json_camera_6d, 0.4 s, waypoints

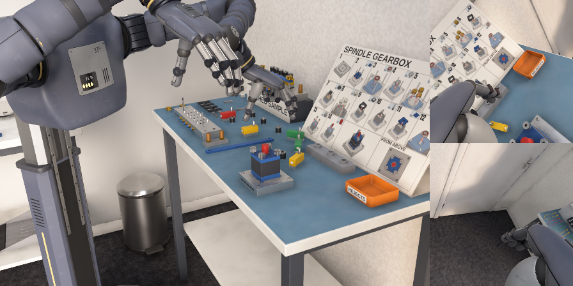R -15 -100 748, 5 92 38, 87 14 -47, 96, tips 15 -12 123, 21 106 124, 4 106 125, -13 107 122, -28 104 102. L 138 -70 1138, 6 92 38, -100 7 -2, 96, tips 15 12 123, 23 -105 124, 6 -106 125, -10 -40 66, -21 -39 60. Base. Camera 575, -5 -92 -38
{"right": {"position": [-0.015, -0.100, 0.748], "rotation": [0.490, -0.358, 0.795, 0.870, 0.145, -0.471], "gripper": 0.096, "thumb": [0.015, -0.012, 0.123], "index": [0.021, 0.106, 0.124], "middle": [0.004, 0.106, 0.125], "ring": [-0.013, 0.107, 0.122], "little": [-0.028, 0.104, 0.102]}, "left": {"position": [0.138, -0.070, 1.138], "rotation": [0.040, 0.381, -0.924, -0.998, 0.066, -0.016], "gripper": 0.096, "thumb": [0.015, 0.012, 0.123], "index": [0.023, -0.105, 0.124], "middle": [0.006, -0.106, 0.125], "ring": [-0.010, -0.040, 0.066], "little": [-0.021, -0.039, 0.060]}, "base": [0.000, 0.000, 0.000]}

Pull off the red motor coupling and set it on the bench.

{"right": {"position": [-0.015, -0.100, 0.748], "rotation": [0.490, -0.358, 0.795, 0.870, 0.145, -0.471], "gripper": 0.096, "thumb": [0.015, -0.012, 0.123], "index": [0.021, 0.106, 0.124], "middle": [0.004, 0.106, 0.125], "ring": [-0.013, 0.107, 0.122], "little": [-0.028, 0.104, 0.102]}, "left": {"position": [0.138, -0.065, 1.140], "rotation": [-0.085, 0.386, -0.918, -0.995, 0.018, 0.100], "gripper": 0.068, "thumb": [0.015, -0.007, 0.125], "index": [0.024, -0.086, 0.126], "middle": [0.006, -0.088, 0.125], "ring": [-0.010, -0.040, 0.066], "little": [-0.021, -0.039, 0.060]}, "base": [0.000, 0.000, 0.000]}
